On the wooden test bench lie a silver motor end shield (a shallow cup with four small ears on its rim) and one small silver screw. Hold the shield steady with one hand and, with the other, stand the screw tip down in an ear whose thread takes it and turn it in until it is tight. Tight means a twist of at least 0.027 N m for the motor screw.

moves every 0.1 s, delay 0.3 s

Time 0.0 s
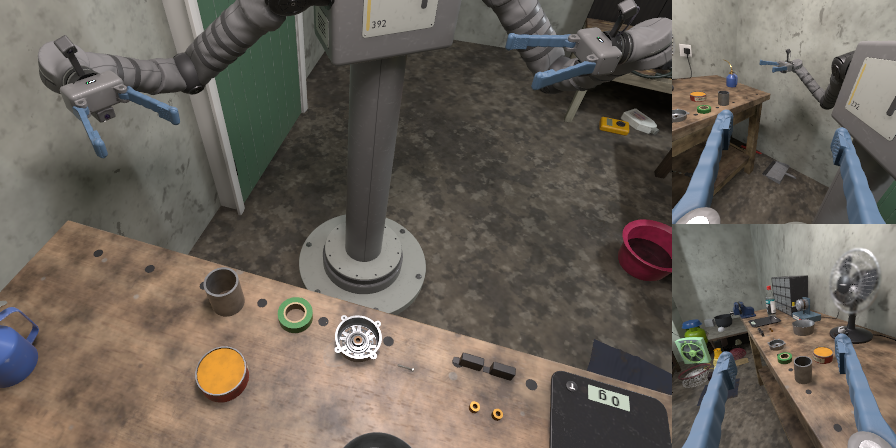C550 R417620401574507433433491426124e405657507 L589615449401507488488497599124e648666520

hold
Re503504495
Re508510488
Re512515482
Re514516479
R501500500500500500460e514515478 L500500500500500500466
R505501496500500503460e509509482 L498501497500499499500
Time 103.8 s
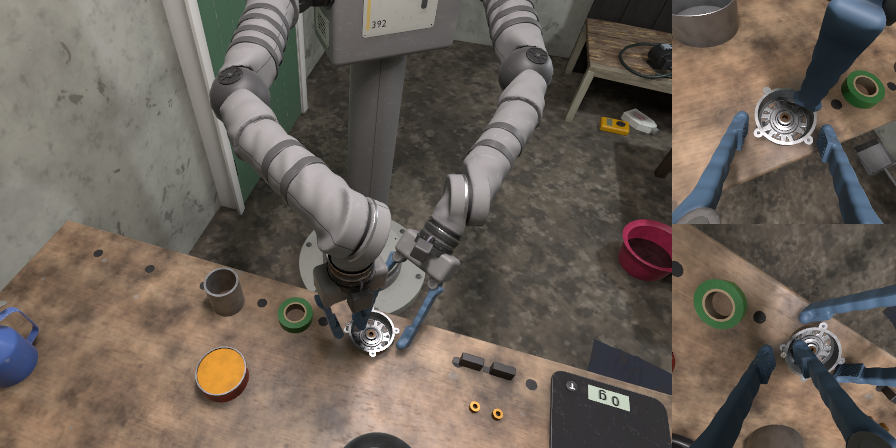C550 R504671337500600499592500538024e460608408 L518677340448569450431500572088e592619445

R499480502499498499536 L502492502
R496474504495496497500 L505483504
R492472507492494494500 L508474507
R488471511489491491500 L511467511
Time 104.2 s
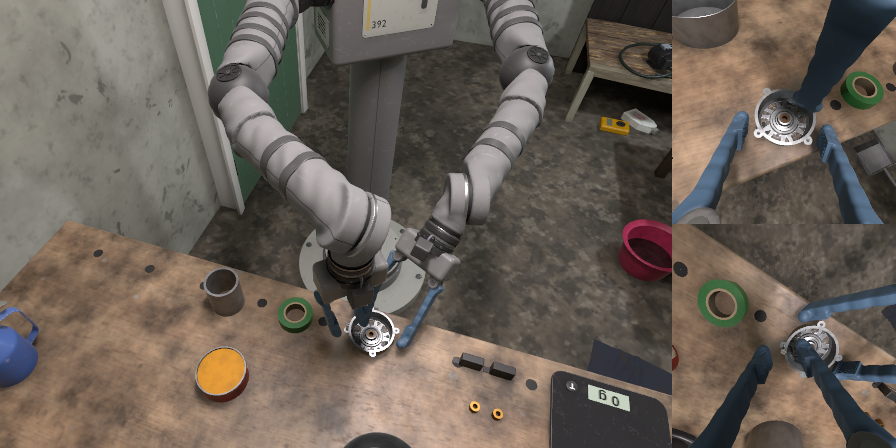C550 R504667337501600499592500539053e458606408 L518676340448569450431500572088e593618445

R486471514487489490500 L513464514
R486470515486488489500 L515465515
R487471514487488489500 L515469515
R488476512489490491500 L513477513
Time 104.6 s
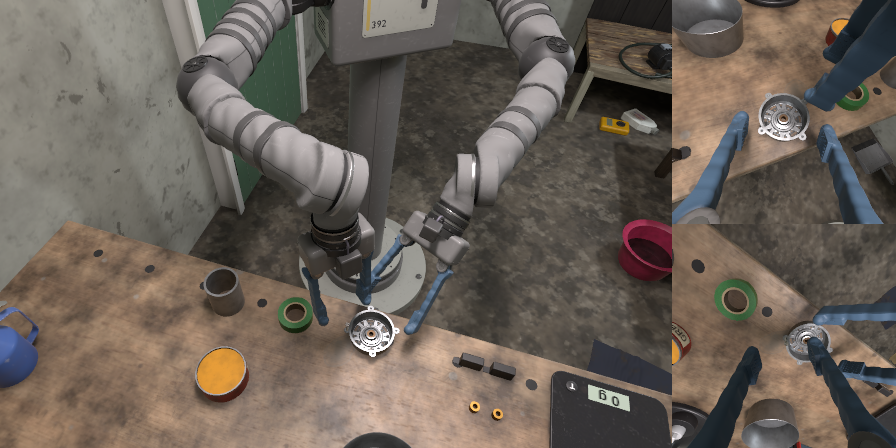C550 R501657341510599486587498549060e441605412 L522665344448569449430501572088e603612445

R491482509492492493500 L510484510
R495489505 L505492506
R498496502498498498500
hold
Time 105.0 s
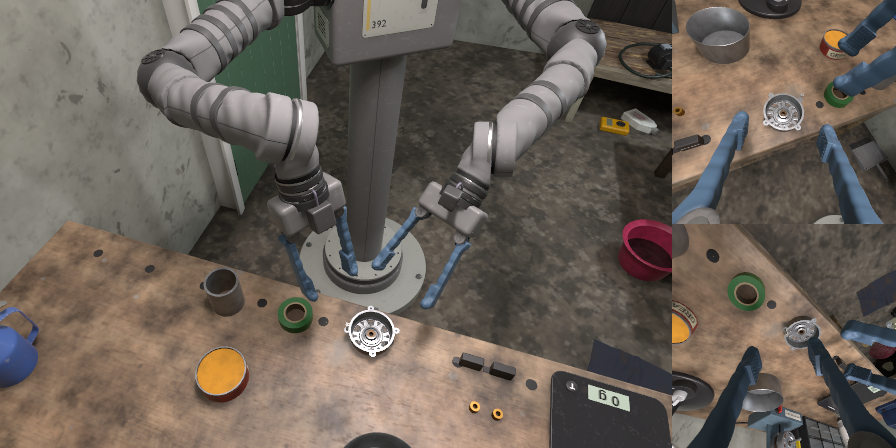C550 R497647345523594473580497560060e425607420 L527656348448569449430501572088e613606446

L500500500
hold
hold
hold
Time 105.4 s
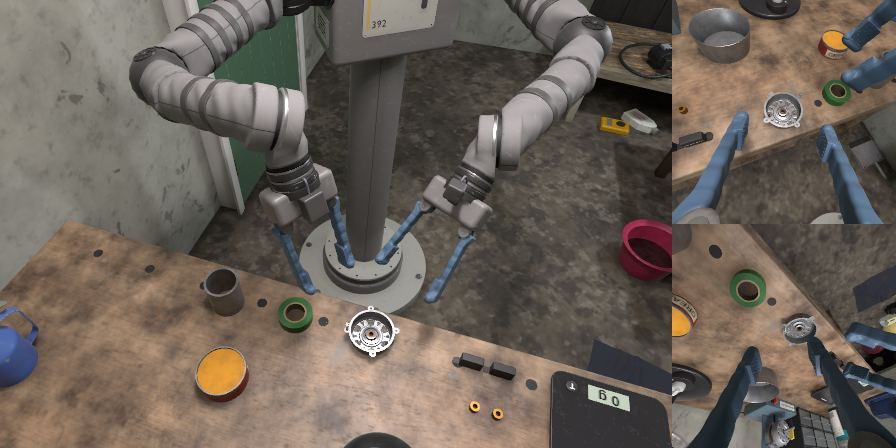C550 R496646346526593472579497561060e423607422 L527655349448569450431501572088e614606446

hold
hold
hold
hold
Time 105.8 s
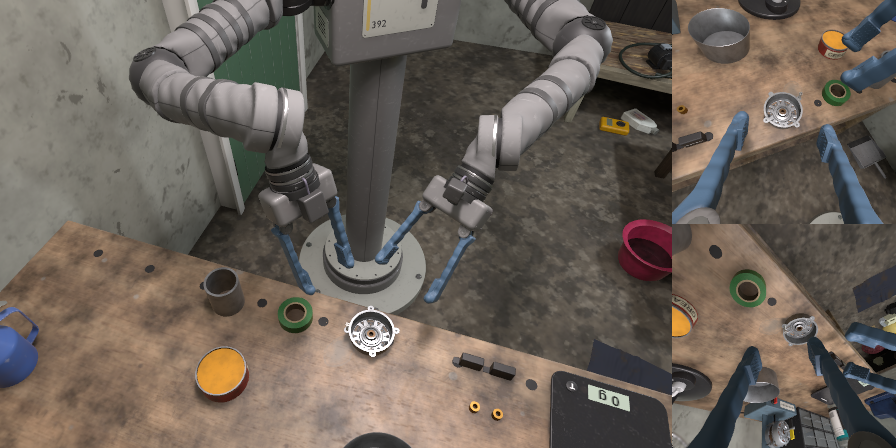C550 R496646346526593472579497561060e423607422 L527655349448569450431500572088e614606446

hold
hold
hold
hold
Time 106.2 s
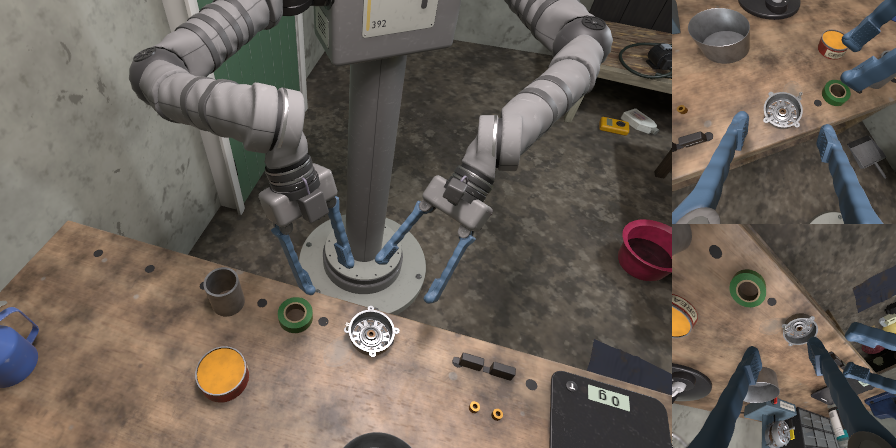C550 R496646346526593472579497561060e423607422 L527655349448569450431500572088e614606446

done
